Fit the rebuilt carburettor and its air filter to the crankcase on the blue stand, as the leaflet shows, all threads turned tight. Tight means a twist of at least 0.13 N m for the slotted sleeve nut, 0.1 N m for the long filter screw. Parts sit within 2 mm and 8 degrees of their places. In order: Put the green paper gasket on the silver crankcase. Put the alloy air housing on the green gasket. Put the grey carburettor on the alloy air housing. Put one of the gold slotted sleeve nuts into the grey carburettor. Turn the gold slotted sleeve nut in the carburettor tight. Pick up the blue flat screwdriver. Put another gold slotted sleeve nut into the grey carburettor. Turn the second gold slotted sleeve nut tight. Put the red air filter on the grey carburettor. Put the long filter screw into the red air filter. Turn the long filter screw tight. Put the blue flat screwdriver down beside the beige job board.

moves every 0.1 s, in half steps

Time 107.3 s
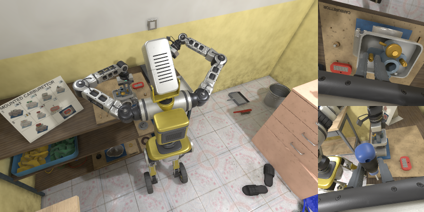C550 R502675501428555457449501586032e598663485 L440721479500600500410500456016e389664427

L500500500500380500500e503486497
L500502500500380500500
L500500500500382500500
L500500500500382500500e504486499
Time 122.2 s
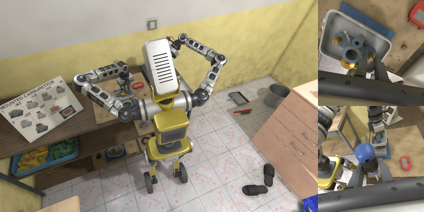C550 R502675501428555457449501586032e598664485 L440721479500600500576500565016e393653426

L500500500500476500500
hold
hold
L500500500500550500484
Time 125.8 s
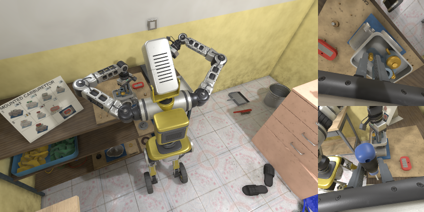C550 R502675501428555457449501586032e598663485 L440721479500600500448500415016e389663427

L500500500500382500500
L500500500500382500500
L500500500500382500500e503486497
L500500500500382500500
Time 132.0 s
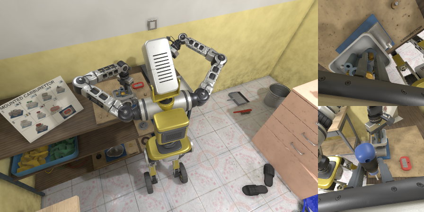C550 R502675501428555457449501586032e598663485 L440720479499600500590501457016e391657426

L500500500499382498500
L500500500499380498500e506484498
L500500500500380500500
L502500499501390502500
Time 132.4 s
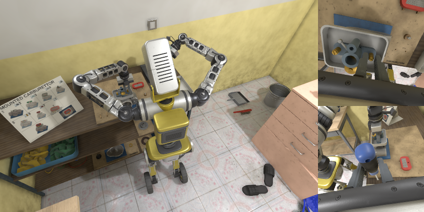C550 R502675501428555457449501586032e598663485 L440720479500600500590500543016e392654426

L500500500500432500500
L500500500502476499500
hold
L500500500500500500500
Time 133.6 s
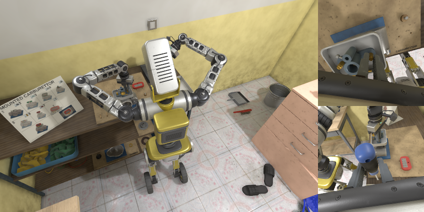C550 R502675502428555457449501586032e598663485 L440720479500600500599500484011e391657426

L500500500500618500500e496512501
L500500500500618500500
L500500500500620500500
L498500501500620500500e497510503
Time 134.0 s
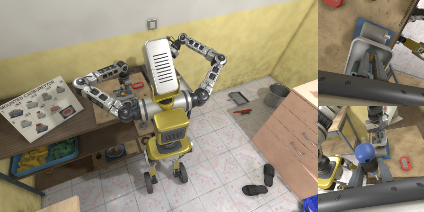C550 R502675502428555457449501586032e598663485 L440720479500600500539500408011e390660427

L500500500500618500500
L500498500500618500500
L500498500500618500500e500508503
L500498500500618500500
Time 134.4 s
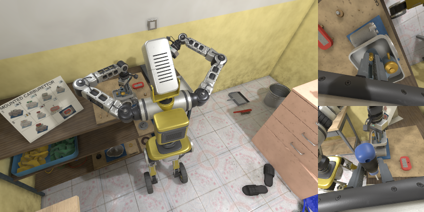C550 R502675502428555457449501586032e598663485 L440720479500600499453500412011e390662427

L500498500500620500500
L500498500500620500500e500508503
L500498500500618500500
L500498500500618500500
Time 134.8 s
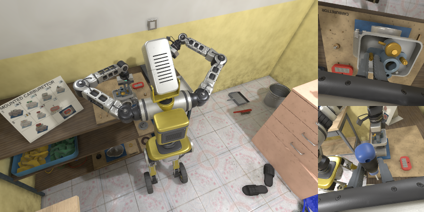C550 R502675502428555457449501586032e598664485 L440721479500600499402499482011e389665428

L500498500500620500500e500506503
L500498500500612500500
L500498500500570500500
hold
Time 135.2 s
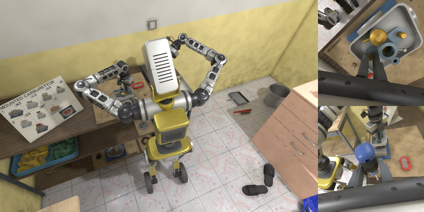C550 R502675502428555457449501586032e598663485 L440720479499600500415500553011e389667428

hold
hold
R485496494 L500500500500500500510
R466492487 L500496500500500500505
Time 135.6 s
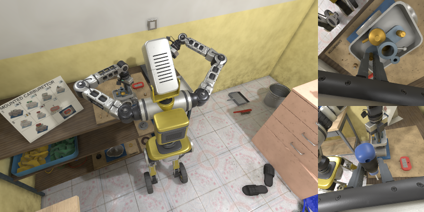C550 R502675501428555457449501586032e597663485 L440720479499600500416500554011e389667428

R441486476 L500482500
R423482471 L498462501
R412480467 L490440503500490500500
R408480465e436468514 L476428509500476500500e505470490
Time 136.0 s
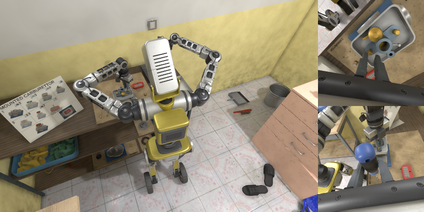C550 R485671495429555457449501586032e587659489 L439712479499600500414500552016e389664428

R407480464 L448434525500456500500e502472487
R405482465 L421448540500438500500e500484487
R404484466 L402466548500426500500e499492493
R405484465 L395478552500418500500e500496497
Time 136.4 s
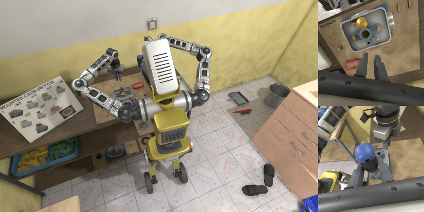C550 R464667487429555457449502586032e571653491 L423701487500600499401500511016e390660425

R407486464 L395488552501416502500e505498509
R405488465 L396498551501418502500e509500516
R405492465 L401506550501428502500e511502522
R405494465 L411512546501442502500
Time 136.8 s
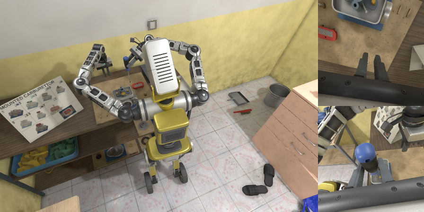C550 R446665481429555457449501586032e552649489 L403699497500600500409500458016e391660428

R407500464 L435518534500462503500
R408508465 L460520521498478501500
R420524470 L481514511
R438536476 L495506504501498502500
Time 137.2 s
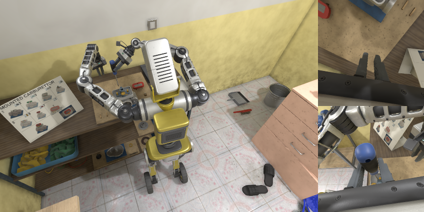C550 R424667472429555457449502586032e533650484 L391703503501600499423500436016e393661433

R468538487 L501500502
R490532498
R500520500
hold
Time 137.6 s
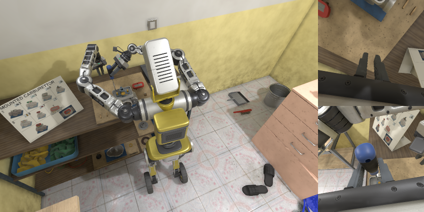C550 R419674470428555457449501586032e529653484 L391703503500600500423499436016e393661433

hold
hold
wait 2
L500502500
hold
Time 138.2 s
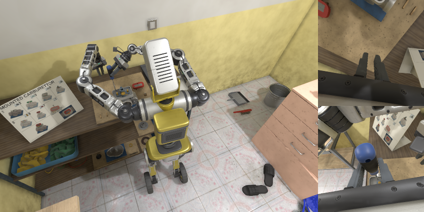C550 R419674470428555457449501586032e529653484 L391703503500600500423500436016e393661433

hold
hold
R503510503500502500500
R504522505
R504528505502502499500
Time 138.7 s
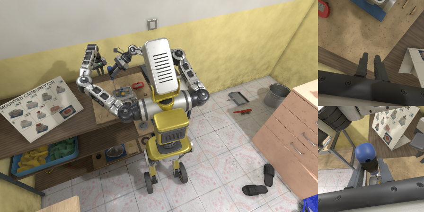C550 R420676471428555458450501587032e530654485 L391703503500600500423500436016e393662433

R503526503502502499500
R503518500
R501512502
R500506500
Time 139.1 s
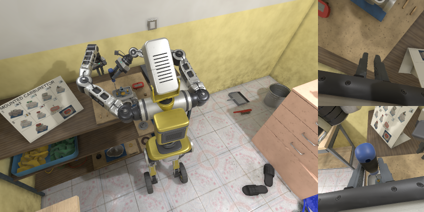C550 R420681471428556459451501587032e531656486 L391703503500600500423500436016e393662433

hold
hold
R499500498
R497496500
R497498500
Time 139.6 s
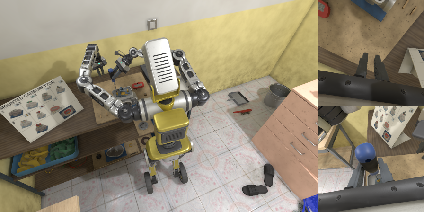C550 R420680471428556459451501587032e531655486 L391703503500600500423500436016e393662433

R500502500
hold
hold
R500500500
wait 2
R500502500
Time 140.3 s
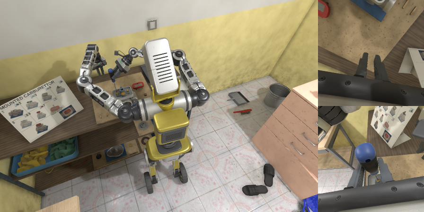C550 R420681471428556459451501587032e531656486 L391703503500600500423500436016e393662433

R500504500500502500500
R500502500500514500500
R500502500500526500500e521458490
R500502500500530500500
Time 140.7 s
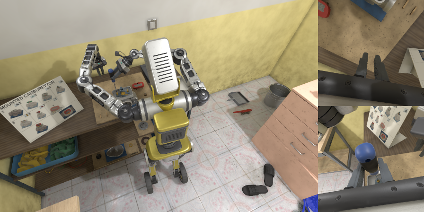C550 R420681471424555466460501592032e534652486 L391703503500600500423499436016e393661433

R498502501500532500500
R498502501500532497500
R500502503500532497500
R501502502499532498500 L500500500
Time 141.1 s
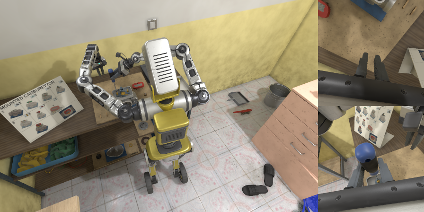C550 R420681471419555482479501598032e536639479 L391703503500600500423500436016e393661433

R501502502499530498500
R500502500500520497500
hold
R500502500500498500500
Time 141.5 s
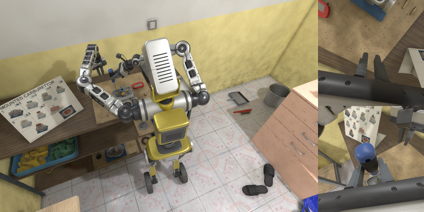C550 R420681472417555496496500600032e535631470 L391703503500600500423500436016e393661433

R501500502500492500500
R498490501
R497478500
R496464498
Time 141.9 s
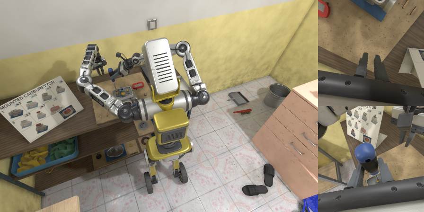C550 R420679472417556493492501600032e536633473 L391703504500600499423499436016e393661433

R495462497
R496476498
hold
hold
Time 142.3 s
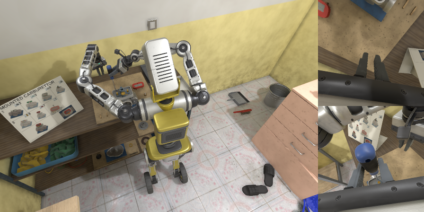C550 R419674471417556493492500600032e536631472 L391703503500600500423500436016e393661433

hold
R510488505499492498500
R523478509499484498500
R547474518499468498500
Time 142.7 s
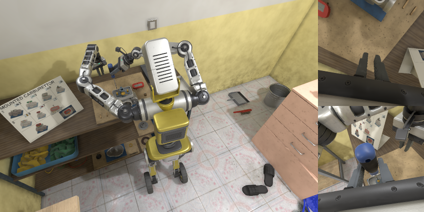C550 R422671472419556486483501599032e538634475 L391703503500600500423500436016e393661433

R566480523500454497500
R573496528498452501500
R567510524498458504500
R543520514498474504500
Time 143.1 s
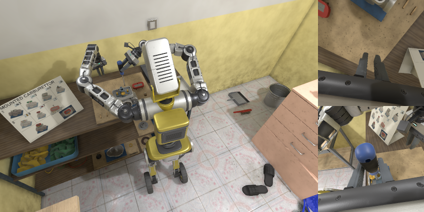C550 R436670478426556462455501590032e547649489 L391703504500600500423500436016e393661433

R515526503498488501500e509520511
R500520497e498504501
R499506498
hold
hold
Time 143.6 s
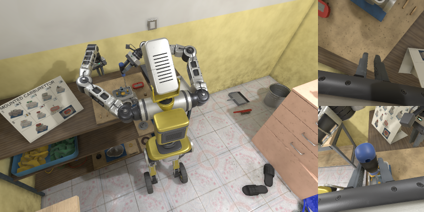C550 R438674478428555458451501587032e548652490 L391703503500600500423500436016e393662433

R504510502
R505522503500502500500
R505528503
R504526502
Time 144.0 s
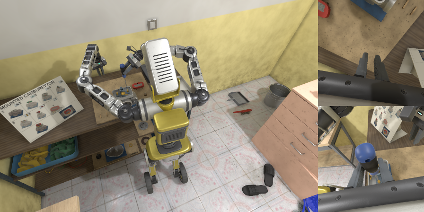C550 R439678478427555459452501587032e550653491 L391703503500600500423500436016e393662433

R501520502
R501512502
R500506500
hold
